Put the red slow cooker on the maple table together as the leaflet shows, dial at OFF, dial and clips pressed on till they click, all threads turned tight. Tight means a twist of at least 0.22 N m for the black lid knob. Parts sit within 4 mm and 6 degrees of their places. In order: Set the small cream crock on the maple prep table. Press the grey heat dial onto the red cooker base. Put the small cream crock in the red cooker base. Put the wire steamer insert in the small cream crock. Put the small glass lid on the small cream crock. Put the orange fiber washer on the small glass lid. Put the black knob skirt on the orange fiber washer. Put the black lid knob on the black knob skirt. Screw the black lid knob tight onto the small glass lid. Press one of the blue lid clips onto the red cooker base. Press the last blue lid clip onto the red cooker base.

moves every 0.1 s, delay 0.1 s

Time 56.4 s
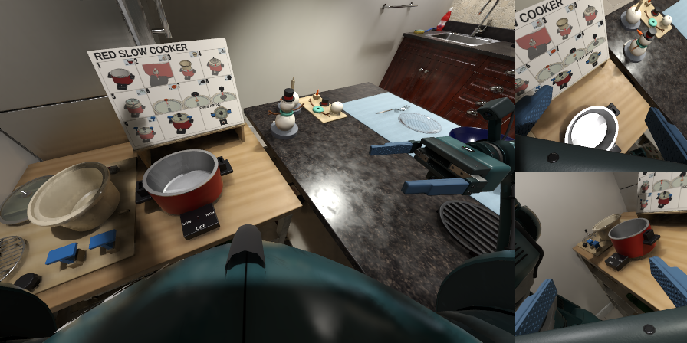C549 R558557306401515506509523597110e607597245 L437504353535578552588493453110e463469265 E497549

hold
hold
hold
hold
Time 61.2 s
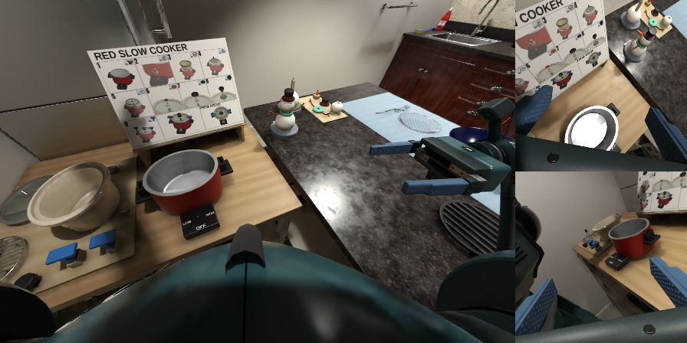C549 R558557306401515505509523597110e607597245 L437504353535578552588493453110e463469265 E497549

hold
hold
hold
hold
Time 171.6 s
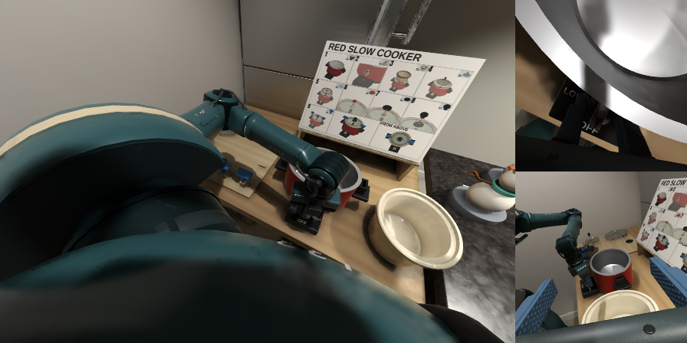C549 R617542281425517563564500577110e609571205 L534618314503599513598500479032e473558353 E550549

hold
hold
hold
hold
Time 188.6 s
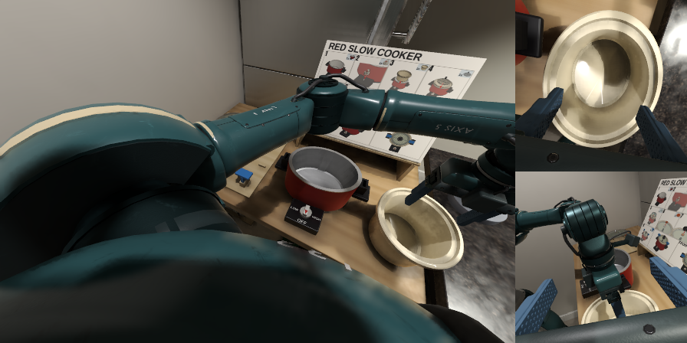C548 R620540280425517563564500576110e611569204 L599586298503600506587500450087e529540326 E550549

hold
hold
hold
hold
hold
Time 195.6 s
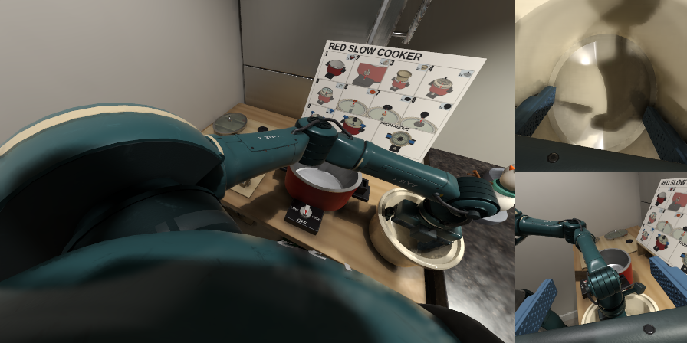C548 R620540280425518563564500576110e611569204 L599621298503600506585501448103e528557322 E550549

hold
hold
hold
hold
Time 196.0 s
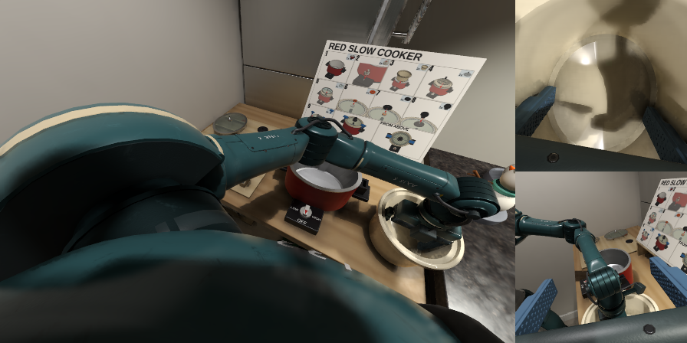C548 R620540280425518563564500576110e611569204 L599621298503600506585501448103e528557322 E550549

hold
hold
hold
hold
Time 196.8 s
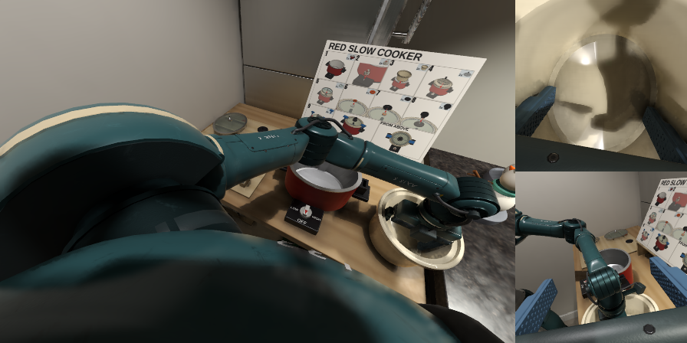C548 R620540280425518563564500576110e611569204 L599621298503600506585501448103e528557322 E550549

hold
hold
hold
hold
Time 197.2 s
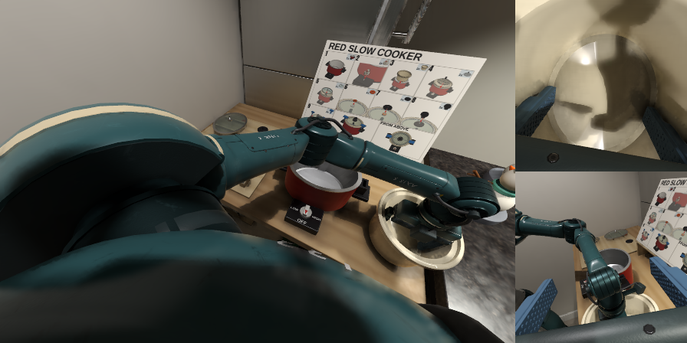C548 R620540280425518563564500576110e611569204 L599621298503600506585501448103e528557322 E550549

hold
hold
hold
hold
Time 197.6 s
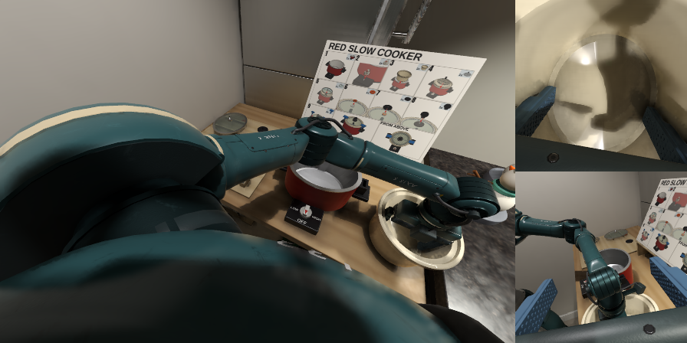C548 R620540280425518563564500576110e611569204 L599621298503600506585501448103e528557322 E550549

hold
hold
hold
hold
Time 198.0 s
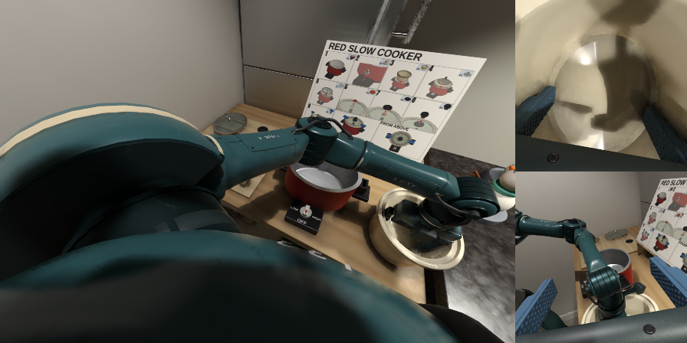C548 R620540280425518563564500576110e611569204 L599621298503600506585501448103e528557322 E550549

hold
hold
hold
hold
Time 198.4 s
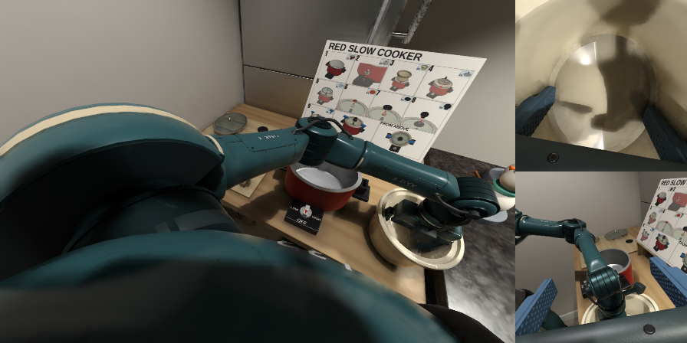C548 R620540280425518563564500576110e611569204 L599621298503600506585501448103e528557322 E550549

hold
hold
hold
hold
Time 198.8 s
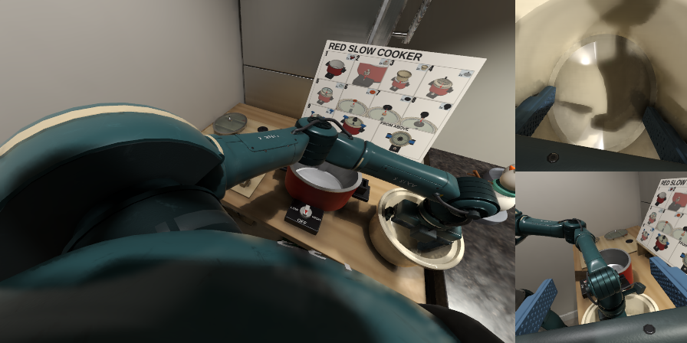C548 R620540280425518563564500576110e611569204 L599621298503600506585501448103e528557322 E550549

hold
hold
hold
hold
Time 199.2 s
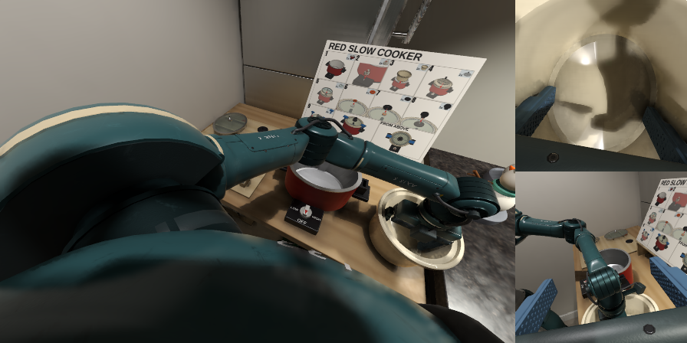C548 R620540280425518563564500576110e611569204 L599621298503600506585501448103e528557322 E550549

hold
hold
hold
hold
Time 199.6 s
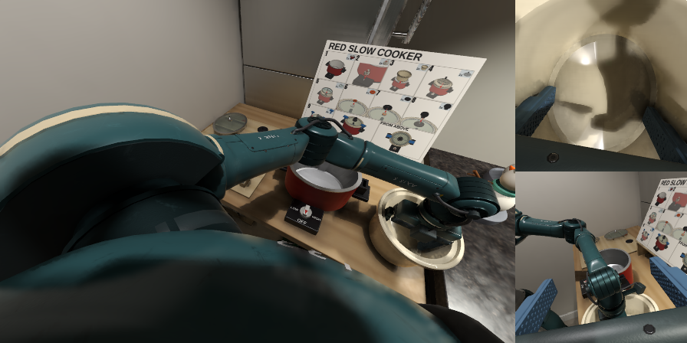C548 R620540280425518563564500576110e611569204 L599621298503600506585501448103e528557322 E550549

hold
hold
hold
hold
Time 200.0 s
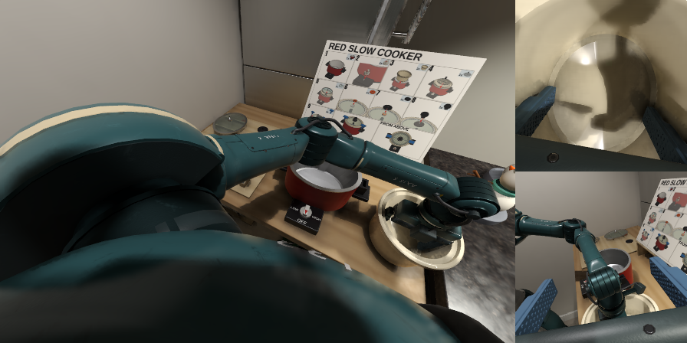C548 R620540280425518563564500576110e611569204 L599621298503600506585501448103e528557322 E550549

hold
L500485500500501499500
L499470501500504499500
L497457504500510499500
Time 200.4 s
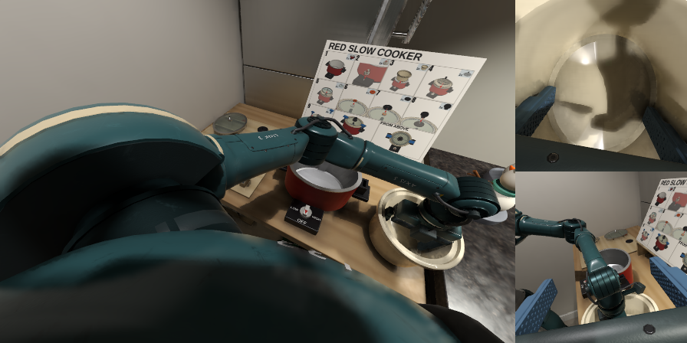C548 R620541280425517563564500576110e611569204 L599618298504600506585500447103e528554324 E550549

L493455506500515500500
L493454507500518500500
L493455507500518500500
L492456508500518500500
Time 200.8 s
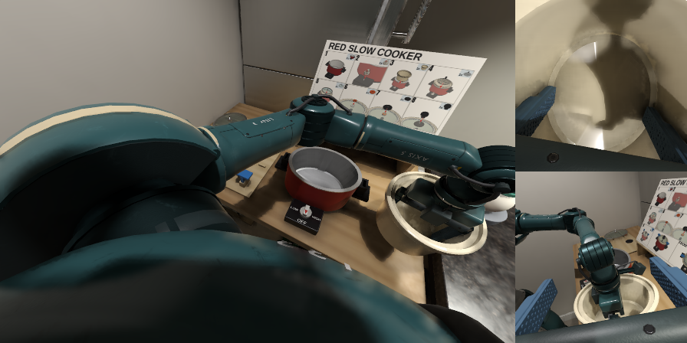C548 R620540280425517563564500576110e611569204 L597600300505600505570500429103e525545329 E550549

L490458509500518500500
L487464511500518500500
L484470513500517500500
L481476516500517500500
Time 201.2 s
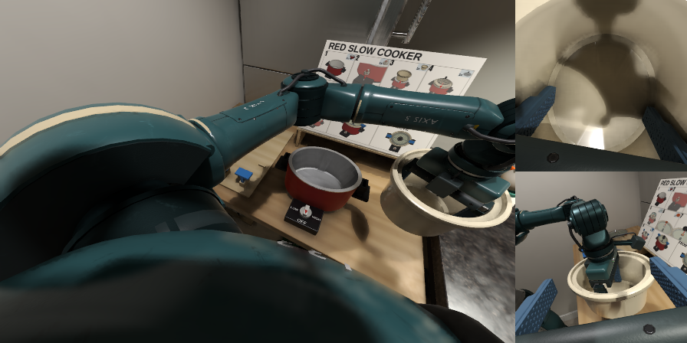C548 R620540280425517563564500576110e611569204 L592584304506600503547500412103e519538335 E550549

L478480519500518500500
L474485522500518500500
L472490525500517500500
L469494526500517500500
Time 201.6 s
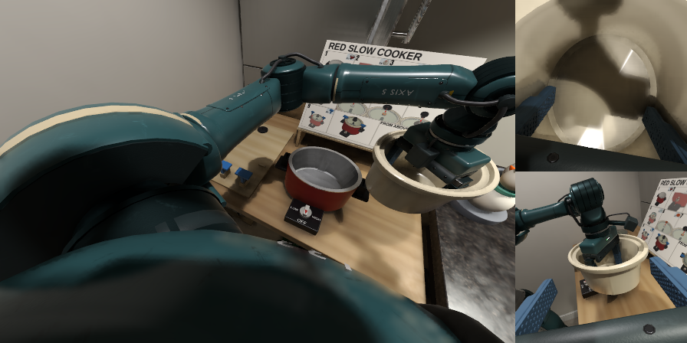C548 R620540280425517563564500576110e611569204 L581578313507600501521500402103e508536344 E550549

L468497527500518500500
L468498527500518501500
L468498527500517501500
L469498526500517500500
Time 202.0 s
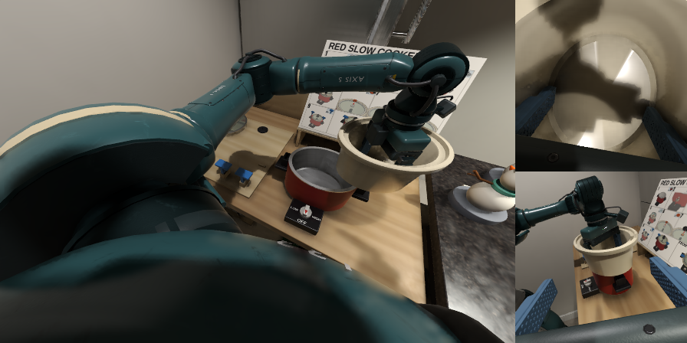C548 R620540280425517563564500576110e611569204 L568577325507600499493500400103e492537351 E550549

L470500526500518500500
L472504524500518500500
L476509520500517500500
L483515513500514501500
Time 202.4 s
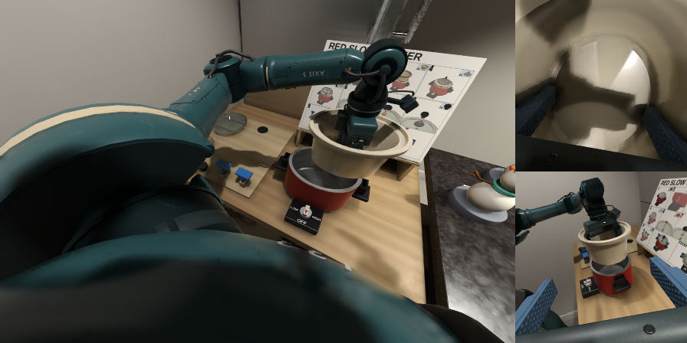C548 R620540280425517563564500576110e611569204 L555580336507600497466500406103e478540354 E550549

L491517506500510501500
L497510502501506500500
hold
L500496499
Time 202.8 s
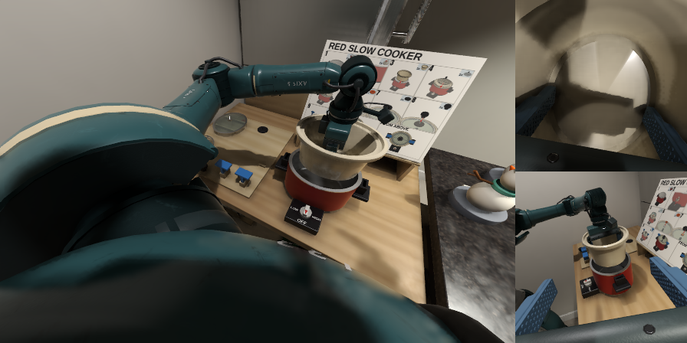C548 R620540280425518563564500576110e611569204 L552586339506600497454500411103e475542354 E550549

hold
hold
hold
hold
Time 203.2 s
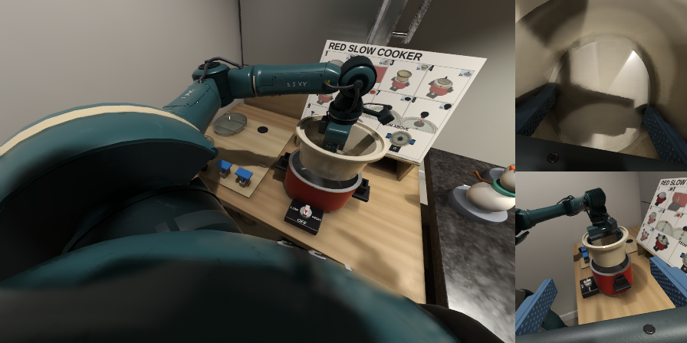C548 R620540280425518563564500576110e611569204 L552586339506600497454500411103e475542354 E550549

hold
hold
hold
hold
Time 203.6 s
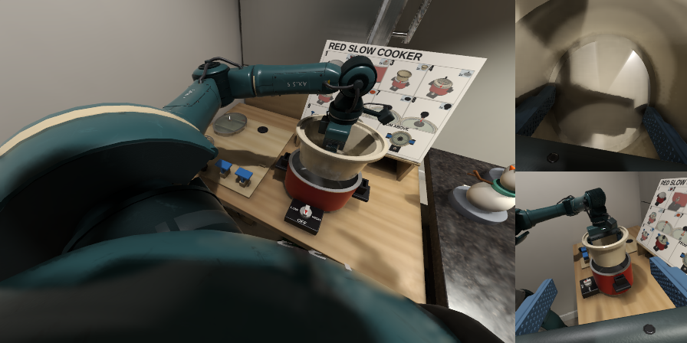C548 R620540280425518563564500576110e611569204 L552586339506600497454500411103e475542354 E550549

hold
hold
hold
hold
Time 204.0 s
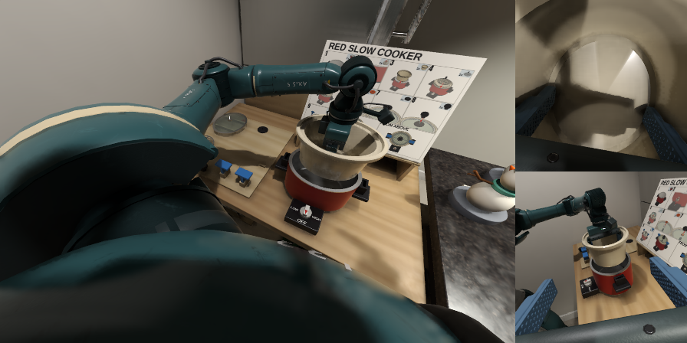C548 R620540280425518563564500576110e611569204 L552586338506600497454500411103e475542354 E550549

hold
hold
hold
hold
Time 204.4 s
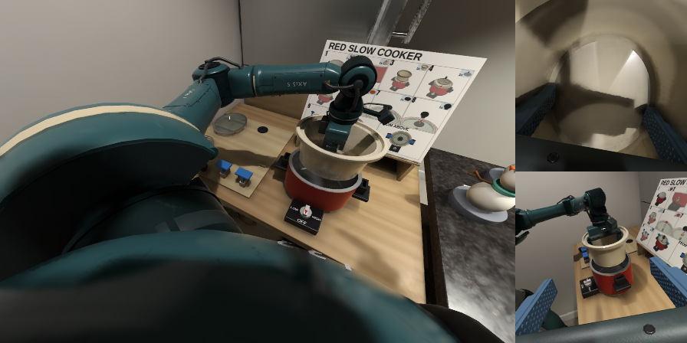C548 R620540280425518563564500576110e611569204 L552586338506600497454500411103e475542354 E550549

hold
hold
hold
hold
